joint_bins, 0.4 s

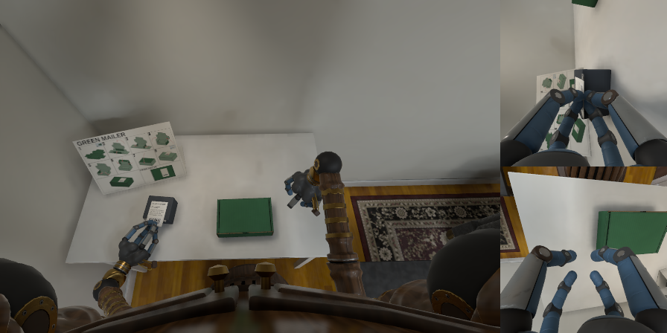R joints -13 -11 14 112 13 -101 -43, 451 -216 207, 0 17 -99, 71 69 12, 45, tips 0 -32 179, 32 0 179, 0 32 179, -33 0 179. L joints 2 -13 48 57 97 -74 -80, 406 410 78, 89 -38 -25, -45 -63 -64, 4, tips 0 12 180, 12 0 178, 1 -12 179, -11 0 178. Torso joints 714. Base. Camera 98 -2 1140, 48 -3 -88, -6 -100 0

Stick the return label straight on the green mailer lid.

128 128 128 128 128 128 128 58 128 128 128 128 128 128 128 128 128 128 128 128 129 126 125 132 129 130 131 0 128 127 128 126 128 127 128 129 127 128 128 128 128 128 128 128
